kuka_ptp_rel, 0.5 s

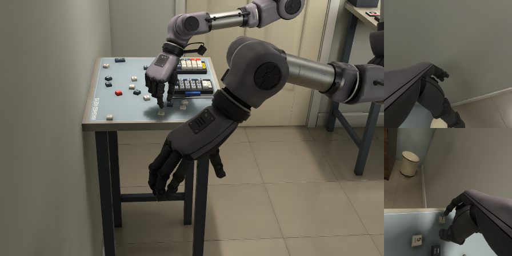R joints -19 1 105 25 -57 -44, 341 -213 43, 0 -1 -100, 81 59 0, 19, tips 15 23 124, 23 70 126, 5 43 74, -11 40 66, -27 38 59. L joints 1 25 109 21 -71 8, 487 386 215, 0 0 -100, -100 0 0, 96, tips 15 12 123, 26 -105 124, 5 -106 125, -16 -106 122, -40 -102 103. Torso joints 627. Base. Camera 724 992 700, -32 -80 -51, -94 35 4

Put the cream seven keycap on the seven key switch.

R: PTP_REL {A1 3.96, A2 -0.20, A3 -4.12, A4 2.88, A5 -2.99, A6 -6.94}
R: GRIP(19.5)
L: PTP_REL {A1 0.12, A2 -0.08, A3 -0.08, A4 -0.03, A5 -0.03, A6 -0.06}
